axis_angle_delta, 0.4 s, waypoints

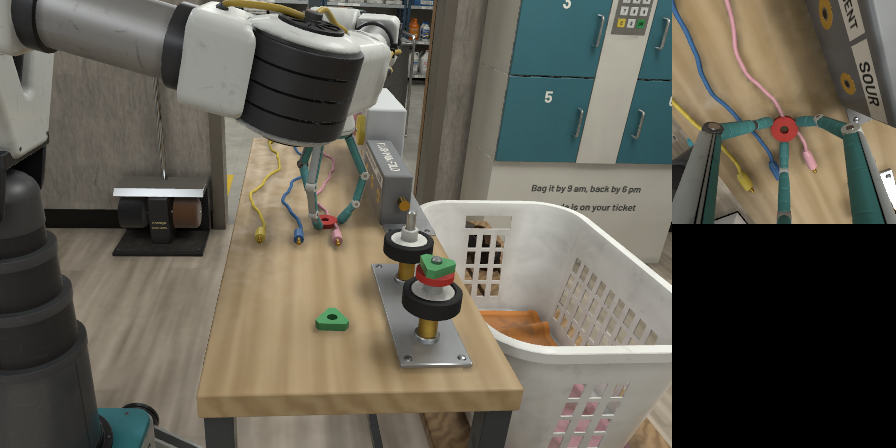R 469 110 13, 0 0 -100, 60 -80 0, 39, tips 0 -26 199, 23 14 200, -22 13 200. Camera 436 -739 379, 6 91 -41, 100 -4 4

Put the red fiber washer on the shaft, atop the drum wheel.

position: 0.0 -0.1 2.1; gripper: 2.2; thumb: 0.0 1.6 -0.5; index: -2.2 -1.2 -0.7; middle: 2.1 -1.3 -0.7
